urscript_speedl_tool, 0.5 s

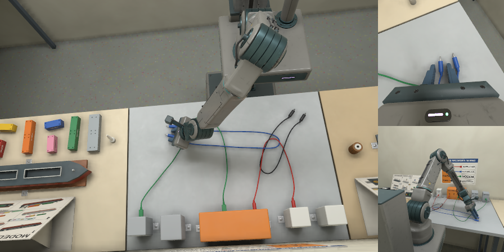R -183 1139 376, -55 82 17, 29 -1 96, 28. Base. Camera 1155, -10 94 34, 99 10 0

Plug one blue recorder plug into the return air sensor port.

speedl(in_tool([0.000, 0.000, 0.000, 0.00, 0.00, 0.01]), a=5)
rq_move(255)
set_base([0.000, 0.000, 0.000])
